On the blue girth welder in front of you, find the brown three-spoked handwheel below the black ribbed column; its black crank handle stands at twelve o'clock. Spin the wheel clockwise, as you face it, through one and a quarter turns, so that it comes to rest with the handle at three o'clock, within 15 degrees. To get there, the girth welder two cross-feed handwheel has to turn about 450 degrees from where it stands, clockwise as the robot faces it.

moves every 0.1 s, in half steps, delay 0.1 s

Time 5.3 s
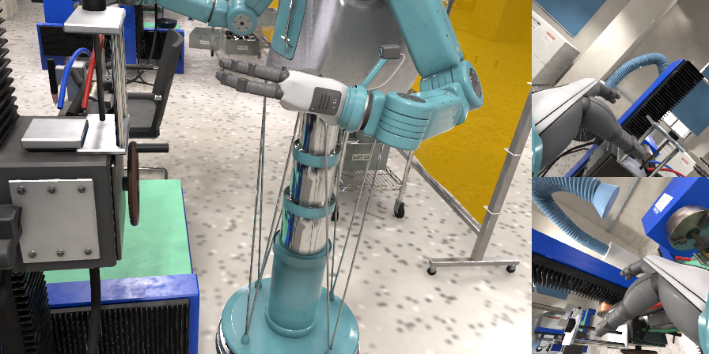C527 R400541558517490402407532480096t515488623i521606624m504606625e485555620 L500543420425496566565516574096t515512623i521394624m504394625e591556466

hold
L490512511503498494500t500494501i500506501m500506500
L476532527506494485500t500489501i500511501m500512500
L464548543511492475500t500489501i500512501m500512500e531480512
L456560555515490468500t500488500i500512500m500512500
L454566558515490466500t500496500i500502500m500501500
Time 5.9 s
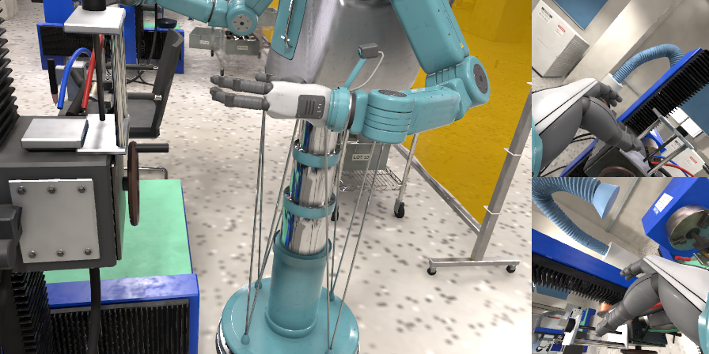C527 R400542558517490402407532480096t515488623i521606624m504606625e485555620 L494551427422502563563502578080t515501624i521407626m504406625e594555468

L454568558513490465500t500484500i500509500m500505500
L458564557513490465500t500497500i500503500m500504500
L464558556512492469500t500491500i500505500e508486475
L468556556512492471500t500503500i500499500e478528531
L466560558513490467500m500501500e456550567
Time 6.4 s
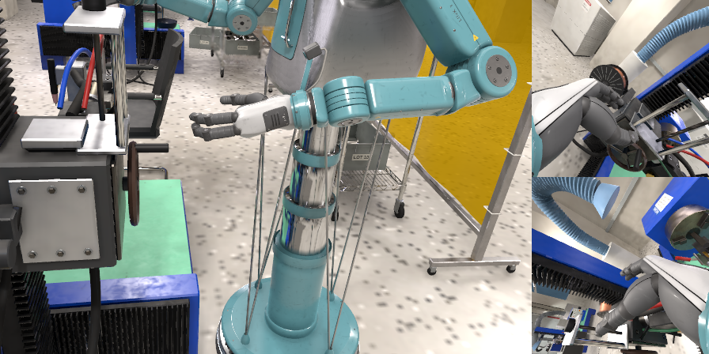C527 R400541557517490402407531480096t515488623i521606624m504606625e485555620 L483568442420518558553475581061t515489625i521415626m504413625e601548462

L463564560513488463500e453548564
L465568562515488464500e453538548
L467566562515488466500e455534536
L469564564513490465500e454530526
L471564567513490463500e451526515
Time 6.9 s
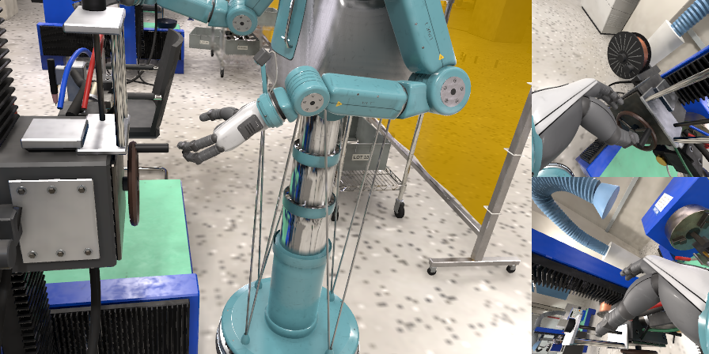C527 R400542557517490402407532480096t515488623i521606624m504606625e485555620 L473586459423535554533450580064t515492625i521414626m504413625e589559477

L473562567513490463500e449524507
L473562567515488466500e446522497
L474560569515488466500e443522488
L476558569513490465500e436522483
L476556571515490466500e430520482
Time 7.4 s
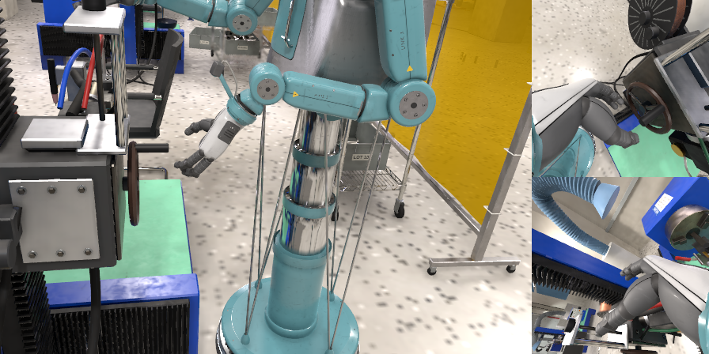C527 R400541558517490402407531480096t515488623i521606624m504606625e485555620 L466604478432552552506433574064t515492625i521414626m504413625e575566478

L479552568515490468500e430516482
L484540554512494473500e439510486
L491526537507496481500e457506490
L496512518503498490500e477502495
hold
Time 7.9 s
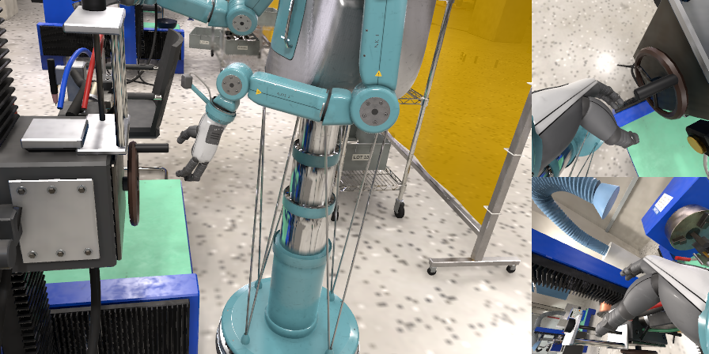C527 R400542558517490402407531480096t515488623i521606624m504606625e485555620 L462615492442562553484427567064t515492625i521414626m504413625e558569474

L500500500
hold
L494500499t500497500i500503500m500504500
L478496495t500492500i500508500m500510500e476500481
L461494493t500489500i500511500m500512500e457500462
L447494489t500499500i500500499m500501500e442496454
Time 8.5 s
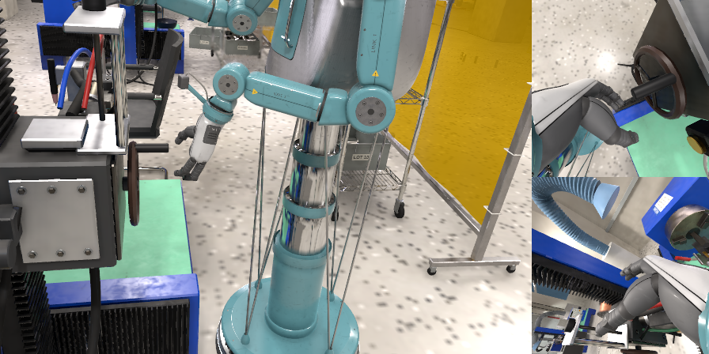C527 R400541558517490402407531480096t515488623i521606624m504606625e485555620 L459614492442561553484427567054t515488625i521419626m504420625e553569470

L443496488502500500500t501489498i500507499m500503499e436492453
L447496487t500499500i500504500m500503500e443490462
L457498488t500497500e454494482
L469500492t500492499i500505499m500503499e468496496
L478500497t499500500i500501500m500501500
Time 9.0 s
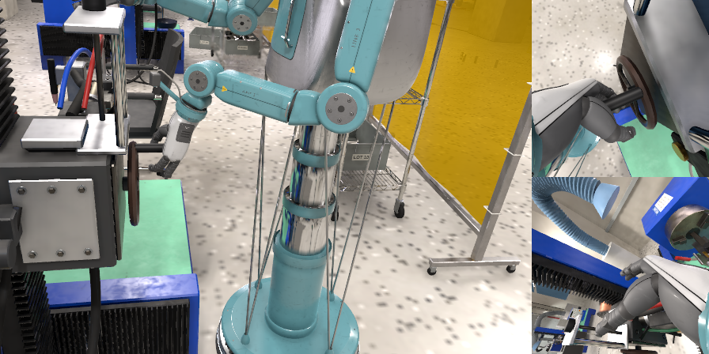C527 R400542558517490402407532480096t515488623i521606624m504606625e485555620 L447614489442561554484427566041t515481624i521426625m504425625e541568463

Lt500501500i500499500
hold
hold
Li500510500m500510500
Li501514498m500515496
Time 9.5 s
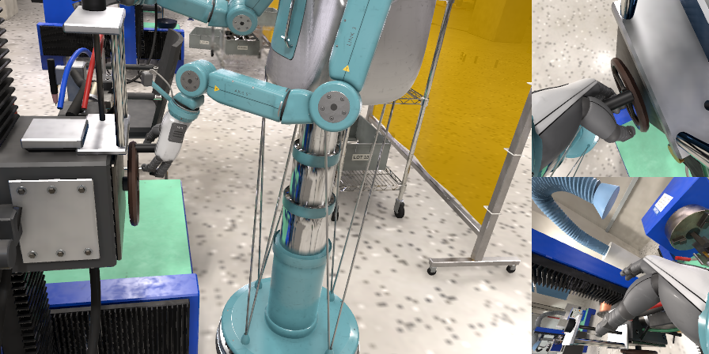C527 R400541558517490402407531480096t515488623i521606624m504606625e485555620 L444614488442561554484426566039t515480624i521426625m504427625e539567463

Li501517495m500516493
Li500517494m500516492
Li499516493m501515491
Li498515492m501514490
Li498513491m501513489
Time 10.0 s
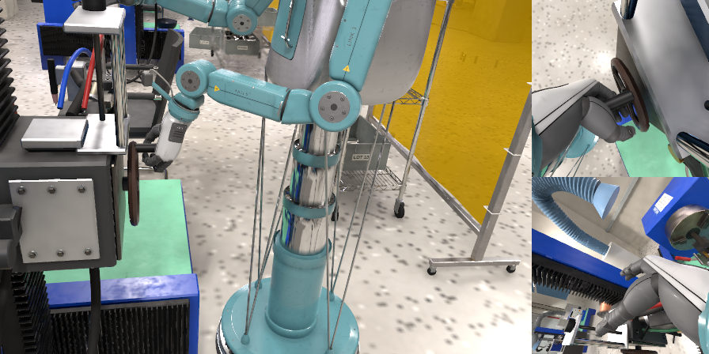C527 R400541558517490402407531480096t515488623i521606624m504606625e485555620 L444614488442561554484426566010t515480624i521455616m505455613e539567463

Li499509492m500512488
Li499506493m500508490
Li500504494m500504492
Li500503495m500501494
Li500502495m500500494
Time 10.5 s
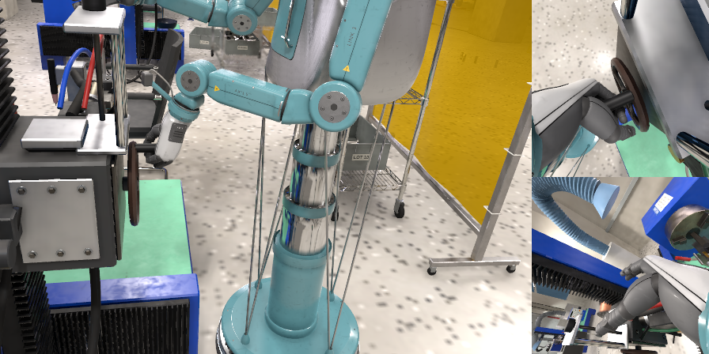C527 R400541558517490402407531480096t515488623i521606624m504606625e485555620 L444614488442561554484426566000t515480624i520466605m505466597e539567463

L498500502i500502495m500500494
L494502511i500501495e491498495
L490506525i500501495e481496493
L488514545i500501495e476498513
L485522565i500501495
